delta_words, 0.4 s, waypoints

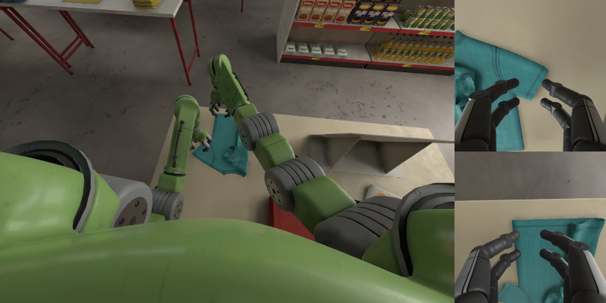R -29 636 521, 0 100 -1, 99 0 -11, 32, tips 19 -24 147, 18 24 147, -18 24 146, -18 -25 146. L -129 635 328, 0 100 0, -98 0 22, 37, tips 18 26 146, 18 -26 146, -18 -26 146, -18 26 146. Base. Camera 692, 0 91 42, 100 0 0

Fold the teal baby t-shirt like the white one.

R left 11 down 18 away 5 tipaway 0 open 1t500500500i500500500m500501500r500500500 L right 6 down 19 near 5 cw 26 open 1t500500500i500500500m500500500r500500500 B500500500
